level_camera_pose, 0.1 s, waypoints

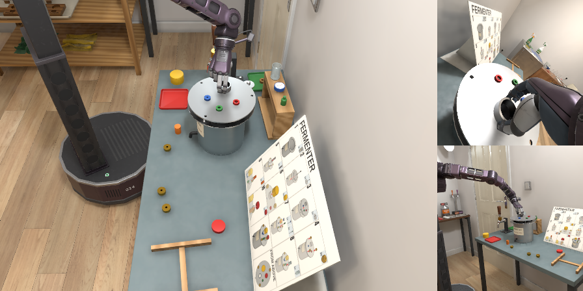R 24 761 900, -1 100 -5, -20 -5 -98, 38, tips 11 12 104, 19 63 106, 5 63 106, -8 36 47, -18 35 43. Base. Camera 1722, 1 76 65, 100 -1 0
R506690475499600495480495402038t500500500i500500500m500500500r500500500l500500500 B500500500

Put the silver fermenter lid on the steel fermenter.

R506692475499600494480494402024t503530492i499483495m500485494r500499500l501499501
